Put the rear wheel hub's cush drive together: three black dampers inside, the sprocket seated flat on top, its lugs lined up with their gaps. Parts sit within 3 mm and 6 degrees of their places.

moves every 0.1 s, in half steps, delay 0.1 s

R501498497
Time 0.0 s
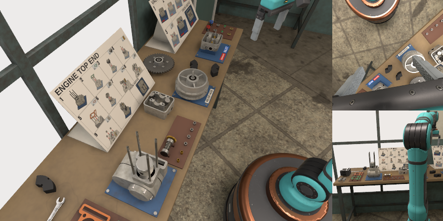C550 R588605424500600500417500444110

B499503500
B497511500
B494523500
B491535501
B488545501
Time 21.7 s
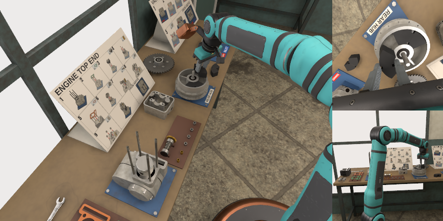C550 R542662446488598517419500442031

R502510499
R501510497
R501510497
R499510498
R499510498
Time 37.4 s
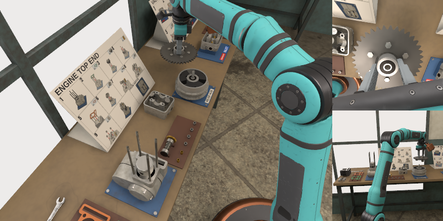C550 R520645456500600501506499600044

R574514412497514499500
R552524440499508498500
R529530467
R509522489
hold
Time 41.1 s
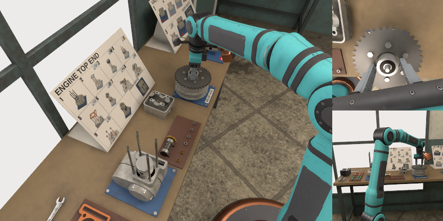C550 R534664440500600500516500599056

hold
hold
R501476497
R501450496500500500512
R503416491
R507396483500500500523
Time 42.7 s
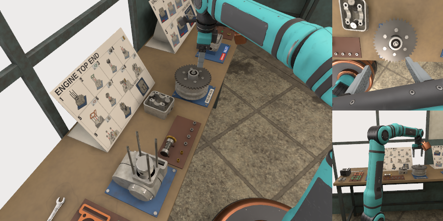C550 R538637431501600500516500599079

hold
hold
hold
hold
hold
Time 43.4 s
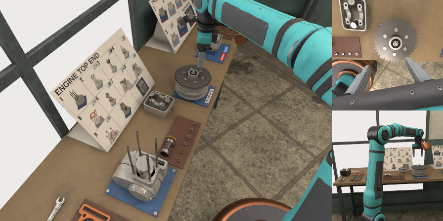C550 R538637431500600500516500599079

done
